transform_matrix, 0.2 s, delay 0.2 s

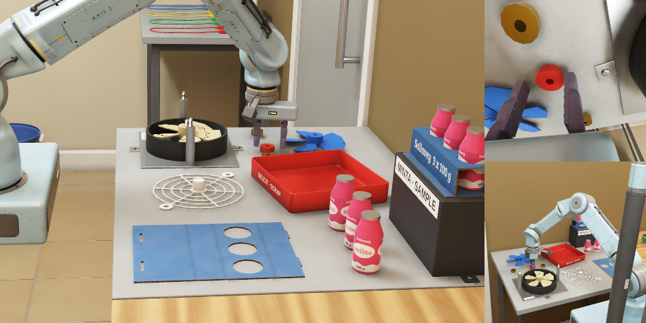R 602 234 26, 0 0 -100, -98 20 0, 44. Base. Camera 319 -1387 572, 14 93 -34, 99 -14 4
matrix: -0.204 -0.979 -0.002 0.602 -0.979 0.204 0.004 0.234 -0.003 0.003 -1.000 0.026; gripper: 0.044
base: 0.000 0.000 0.000

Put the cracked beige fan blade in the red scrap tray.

matrix: -0.658 -0.753 -0.007 0.561 -0.753 0.658 0.005 0.249 0.001 0.008 -1.000 0.091
